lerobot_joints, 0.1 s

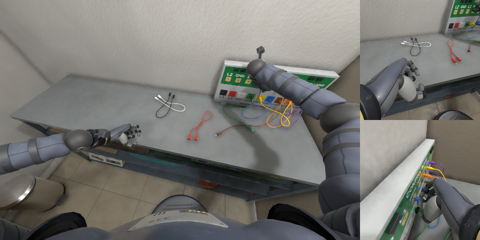R joints 77 46 -79 73 33 -92 141, 686 -465 180, 54 -14 -83, -24 -97 0, 1, tips 17 36 106, 18 60 108, 6 45 63, -10 43 56, -22 42 51. L joints 74 79 -105 128 51 -20 69, 410 182 91, -10 -57 -82, -98 18 0, 13, tips 17 -27 107, 17 -67 107, 7 -44 74, -10 -40 66, -22 -39 60. Torso joints 750. Base. Head -2 52. Camera 124 -2 595, 62 -2 -78, -3 -100 0
{"right_j1.pos": 77.3, "right_j2.pos": 46.4, "right_j3.pos": -79.2, "right_j4.pos": 72.8, "right_j5.pos": 32.7, "right_j6.pos": -91.5, "right_j7.pos": 141.3, "right_grip.pos": 1, "right_thumb_x.pos": 16.6, "right_thumb_y.pos": 36.3, "right_thumb_z.pos": 106.1, "right_index_x.pos": 18.0, "right_index_y.pos": 59.6, "right_index_z.pos": 108.4, "right_middle_x.pos": 6.3, "right_middle_y.pos": 45.3, "right_middle_z.pos": 63.1, "right_ring_x.pos": -10.5, "right_ring_y.pos": 43.1, "right_ring_z.pos": 56.0, "right_little_x.pos": -22.3, "right_little_y.pos": 42.2, "right_little_z.pos": 50.5, "left_j1.pos": 73.8, "left_j2.pos": 78.5, "left_j3.pos": -104.9, "left_j4.pos": 128.3, "left_j5.pos": 51.4, "left_j6.pos": -20.2, "left_j7.pos": 68.8, "left_grip.pos": 14, "left_thumb_x.pos": 16.8, "left_thumb_y.pos": -27.3, "left_thumb_z.pos": 106.7, "left_index_x.pos": 17.3, "left_index_y.pos": -67.1, "left_index_z.pos": 107.2, "left_middle_x.pos": 6.5, "left_middle_y.pos": -43.6, "left_middle_z.pos": 74.0, "left_ring_x.pos": -10.0, "left_ring_y.pos": -40.2, "left_ring_z.pos": 66.2, "left_little_x.pos": -21.6, "left_little_y.pos": -39.2, "left_little_z.pos": 59.7, "t1.pos": 750.5, "forward.pos": 0.0, "left.pos": 0.0, "turn_left.pos": 0.0, "pan.pos": -1.9, "tilt.pos": 51.8}

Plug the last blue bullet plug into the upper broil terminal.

{"right_j1.pos": 77.6, "right_j2.pos": 45.5, "right_j3.pos": -79.2, "right_j4.pos": 71.1, "right_j5.pos": 32.6, "right_j6.pos": -91.0, "right_j7.pos": 140.9, "right_grip.pos": 1, "right_thumb_x.pos": 20.7, "right_thumb_y.pos": 55.2, "right_thumb_z.pos": 93.5, "right_index_x.pos": 22.5, "right_index_y.pos": 41.2, "right_index_z.pos": 95.9, "right_middle_x.pos": 6.3, "right_middle_y.pos": 44.9, "right_middle_z.pos": 63.4, "right_ring_x.pos": -10.7, "right_ring_y.pos": 43.3, "right_ring_z.pos": 56.0, "right_little_x.pos": -21.7, "right_little_y.pos": 42.2, "right_little_z.pos": 50.9, "left_j1.pos": 73.9, "left_j2.pos": 78.4, "left_j3.pos": -105.0, "left_j4.pos": 128.1, "left_j5.pos": 51.7, "left_j6.pos": -20.1, "left_j7.pos": 68.7, "left_grip.pos": 14, "left_thumb_x.pos": 16.8, "left_thumb_y.pos": -27.4, "left_thumb_z.pos": 106.7, "left_index_x.pos": 18.0, "left_index_y.pos": -67.4, "left_index_z.pos": 107.3, "left_middle_x.pos": 6.5, "left_middle_y.pos": -43.6, "left_middle_z.pos": 74.2, "left_ring_x.pos": -10.1, "left_ring_y.pos": -40.4, "left_ring_z.pos": 66.2, "left_little_x.pos": -21.2, "left_little_y.pos": -39.3, "left_little_z.pos": 59.2, "t1.pos": 750.6, "forward.pos": 0.1, "left.pos": 0.0, "turn_left.pos": 0.0, "pan.pos": -1.9, "tilt.pos": 51.8}
